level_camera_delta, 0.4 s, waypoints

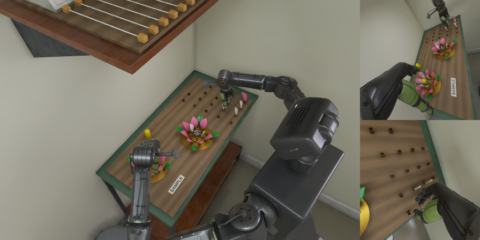R 216 1078 968, 14 89 -44, 16 42 89, 20, tips 15 30 124, 24 64 125, 7 65 125, -10 40 66, -21 39 60. L -132 882 513, 0 100 0, 2 0 -100, 96, tips 15 12 123, 21 -106 124, 4 -106 125, -13 -107 122, -28 -104 102. Base. Camera 1192, -3 78 63, 100 4 0

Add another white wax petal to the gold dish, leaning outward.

R512500556510450511499t500500500i500500500m500500500r500500500l500500500 Lt500500500 B500500500
